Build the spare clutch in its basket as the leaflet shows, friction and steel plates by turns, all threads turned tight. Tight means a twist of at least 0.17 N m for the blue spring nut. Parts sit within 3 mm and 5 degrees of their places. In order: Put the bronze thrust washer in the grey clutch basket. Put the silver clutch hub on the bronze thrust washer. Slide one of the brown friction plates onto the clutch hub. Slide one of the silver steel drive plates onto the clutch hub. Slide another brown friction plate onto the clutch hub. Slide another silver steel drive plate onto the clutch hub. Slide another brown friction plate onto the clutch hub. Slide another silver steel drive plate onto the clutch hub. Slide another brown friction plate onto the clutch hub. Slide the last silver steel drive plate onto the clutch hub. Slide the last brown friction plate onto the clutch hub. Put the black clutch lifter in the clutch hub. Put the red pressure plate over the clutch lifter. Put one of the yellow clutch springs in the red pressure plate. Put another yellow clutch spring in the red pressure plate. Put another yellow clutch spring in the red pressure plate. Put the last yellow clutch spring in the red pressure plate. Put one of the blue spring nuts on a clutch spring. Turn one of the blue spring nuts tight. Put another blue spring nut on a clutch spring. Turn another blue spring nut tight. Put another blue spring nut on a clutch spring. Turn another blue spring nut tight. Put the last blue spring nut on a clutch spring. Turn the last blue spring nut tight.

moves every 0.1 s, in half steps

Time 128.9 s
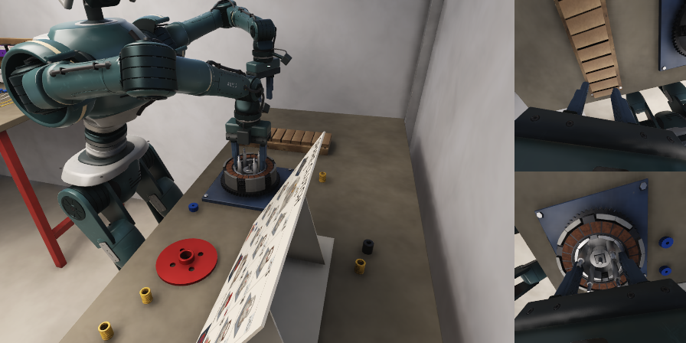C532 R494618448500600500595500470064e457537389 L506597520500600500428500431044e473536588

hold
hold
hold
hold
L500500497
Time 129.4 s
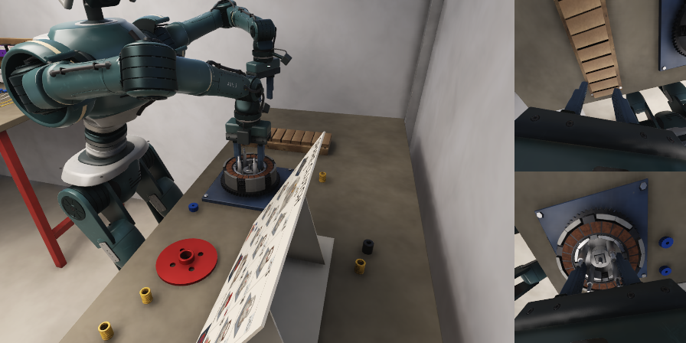C532 R494618448500600500595500470052e457537389 L506597520500600500428500431044e473536588

R500490500 L506504487499502499500
R500476500 L514508469496504496500
R500454500500502500500e491470498 L528514444491506495500
R499436499500504500500e487460497 L538518421488510492500
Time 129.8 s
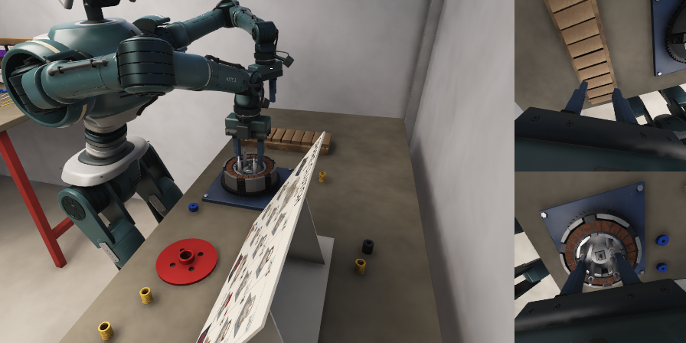C532 R494613448500600500595500470052e456534388 L509599514502600496426499433044e477535584

R495428493500510500500e482460490 L545522404485512490500
R488430481499518501500e476460482 L549524396482512490500
R474444463500528500500 L550524395482512490500
R457462446500534500500 L550524395482514490500
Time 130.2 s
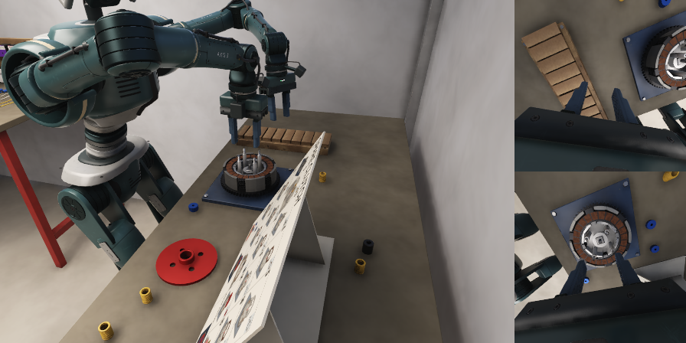C532 R491598444500600500590500457052e450525384 L519604493508599485420497440044e488535569

R443476428500536500500 L549524394482514490500e538514430
R437486417499538501500 L549524394481512488500e535516424
R434490415499538501500 L549524394481512488500e530522427
R433492416499538501500 L550524395481512488500e527530425
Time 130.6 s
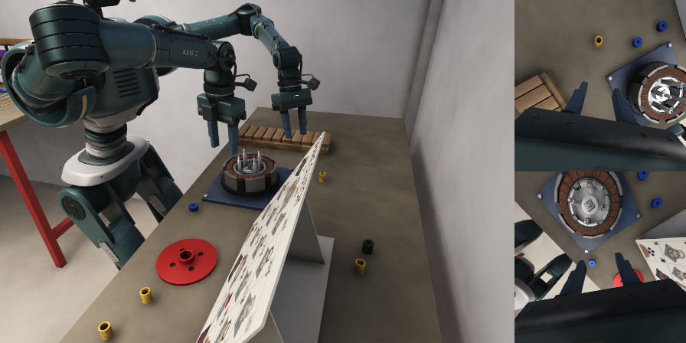C532 R478594427500600500575500434052e435522368 L530609470513595471415496448044e496539553

R434492415499538501500 L548522401484512488500
R435490416500538500500e403504441 L541518411485512490500
R440490423500534500500 L531514434488508492500
R446492434499530501500 L522508458491504495500
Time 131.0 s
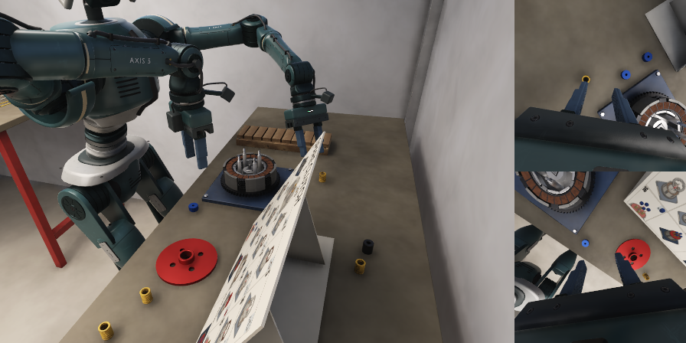C532 R464592410501600501554500416052e415523355 L539613451516591461410497456044e500546539

R463496454499520501500 L512504481
R480498471499512501500
R491500486
hold
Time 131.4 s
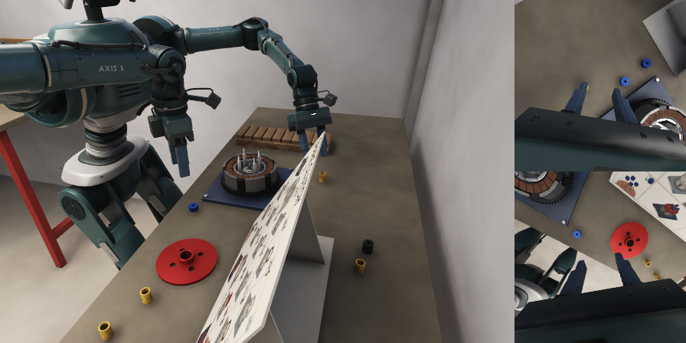C532 R459592403500600500545500411052e406526351 L540614449517590459410497456044e500547537

hold
hold
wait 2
R503500500
hold
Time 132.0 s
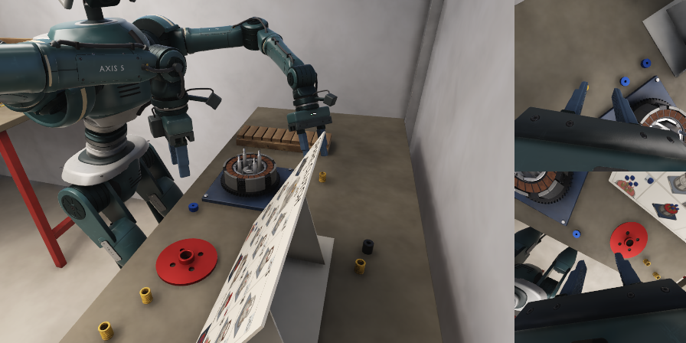C532 R459592402500600500545500411052e406526351 L540614449517590459410497456044e500547537

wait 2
B501499500
B504494500
B507487500
B511480500
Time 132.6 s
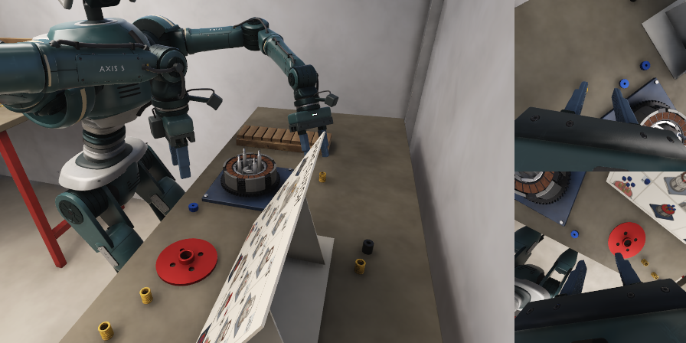C532 R460592400500600500545500411052e407526348 L541613446517589459410497456044e500547535

B514475500
B516471500
B518468500
B519466500
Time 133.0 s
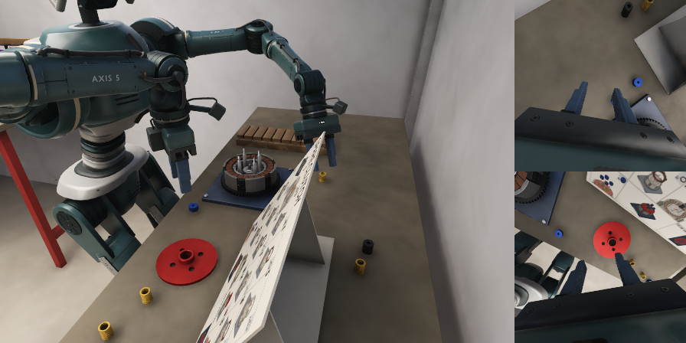C532 R462592386500600500545500411052e410526334 L543613433517590459410497456044e503547521

B519466500
B518467500
B517469500
B515472500
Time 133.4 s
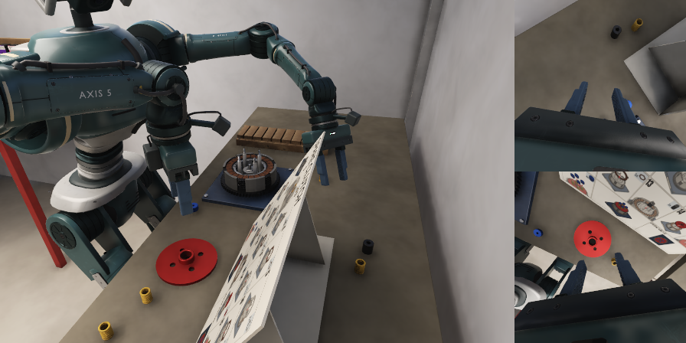C532 R466592370500600500545500411052e413526318 L547614416517590459410497456044e507547505

B512477500
B509484500
R499498501 B506490500
hold
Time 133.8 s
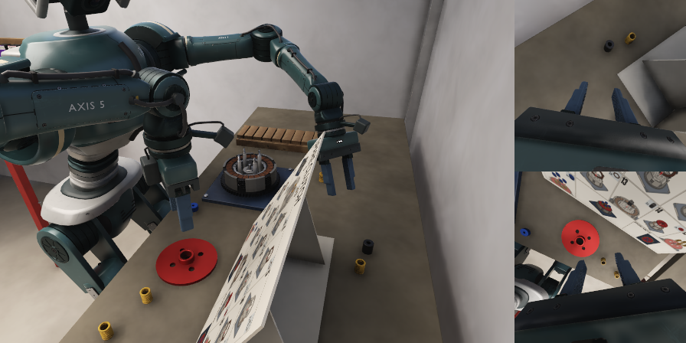C532 R467592361500600500545500411052e414526310 L548614407517590459410497456044e508547496

hold
hold
hold
hold
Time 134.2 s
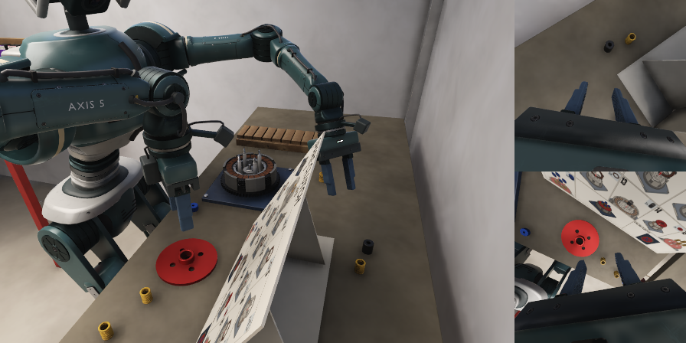C532 R467592361500600500545500411052e414526310 L548614408517590459410497456044e508547496

L500500497
L505504488499502499500
L511508472496504496500
L522516448491506495500
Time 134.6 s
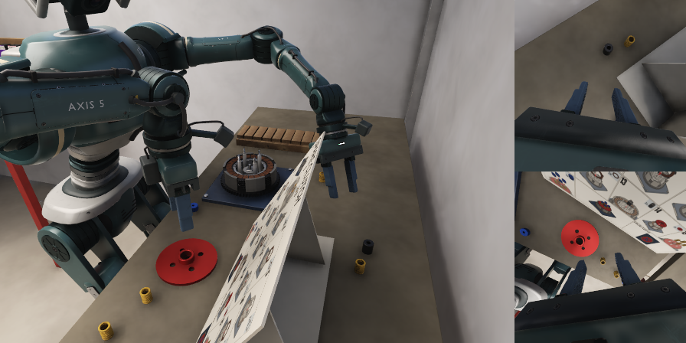C532 R467592361500600500545500411052e414526309 L550614405518589458410498458044e508548494

L531522426490508494500
L533526417488510492500
L533524420487510491500
L527518439490506494500
